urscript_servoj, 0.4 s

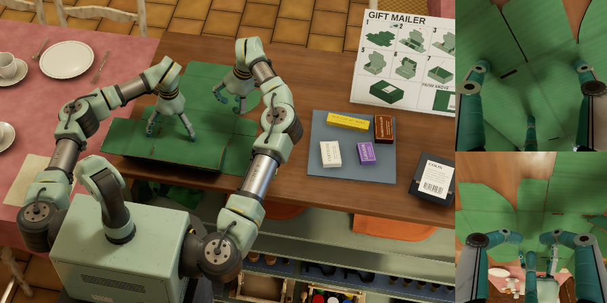R joints 104 18 -108 53 -89 95 31, 637 -115 103, 1 23 -97, -89 45 9, 30, tips 0 -24 133, 20 12 133, -20 11 132. L joints 83 12 -77 65 -142 121 13, 592 66 14, 0 0 -100, 100 5 0, 142, tips 0 82 147, 70 -41 147, -71 -41 147. Torso joints 292. Base. Camera -640 -411 1555, 60 15 -79, 21 -98 -3
servoj([1.8179, 0.3065, -1.8903, 0.9326, -1.5460, 1.6600, 0.5351]) # right
rq_move(201) # right
set_thumb([0.000, -0.024, 0.133]) # right
set_index([0.020, 0.012, 0.133]) # right
set_middle([-0.020, 0.011, 0.132]) # right
servoj([1.4516, 0.2088, -1.3513, 1.1409, -2.4769, 2.1070, 0.2351]) # left
rq_move(0) # left
set_thumb([0.000, 0.082, 0.147]) # left
set_index([0.070, -0.041, 0.147]) # left
set_middle([-0.071, -0.041, 0.147]) # left
set_torso([0.292])
set_base([0.000, 0.000, 0.0000])

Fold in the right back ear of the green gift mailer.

servoj([1.7657, 0.3764, -1.9672, 0.9232, -1.6015, 1.6466, 0.4871]) # right
set_thumb([0.000, -0.023, 0.133]) # right
set_middle([-0.020, 0.011, 0.133]) # right
servoj([1.4211, 0.1784, -1.3831, 1.0905, -2.4923, 2.0865, 0.2243]) # left
rq_move(16) # left
set_thumb([0.000, 0.076, 0.149]) # left
set_index([0.062, -0.037, 0.150]) # left
set_middle([-0.057, -0.019, 0.152]) # left
set_torso([0.291])
